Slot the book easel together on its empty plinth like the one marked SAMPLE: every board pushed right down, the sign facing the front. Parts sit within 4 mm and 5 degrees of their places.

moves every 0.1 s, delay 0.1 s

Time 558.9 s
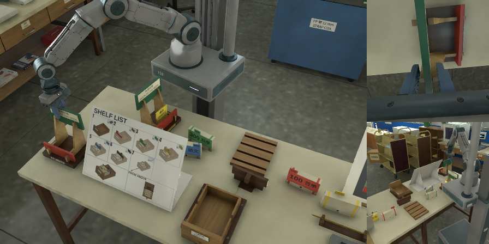C543 R369745526500600500455500411029e434642563

R500476500
R500465500
R500458500
R500458500
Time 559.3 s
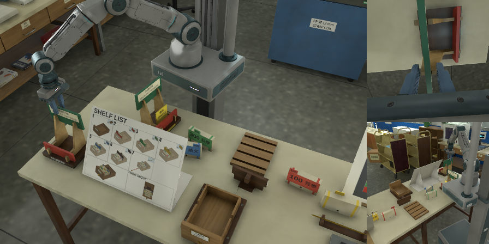C543 R369736525500600499455499411029e436638565

R499463500
R499472500
R500483500
R500492500
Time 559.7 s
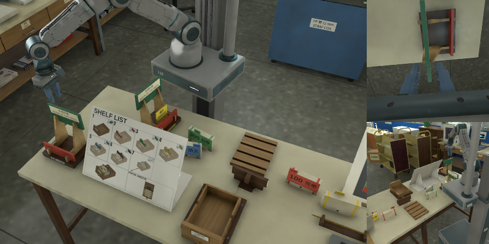C543 R369722526500600499455499411029e439633567

hold
hold
hold
hold
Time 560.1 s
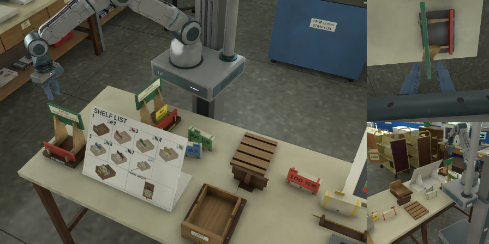C543 R369719526500600499455500411029e440632568

hold
hold
hold
hold
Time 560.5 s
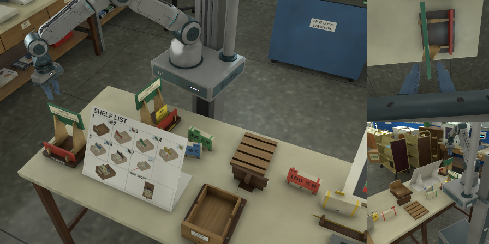C543 R369720526500600499455500411029e440632567

hold
hold
hold
hold
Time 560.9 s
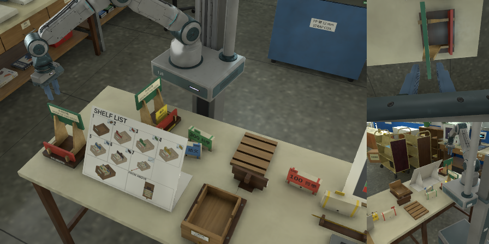C543 R369720526500600499455500411029e440632567

done
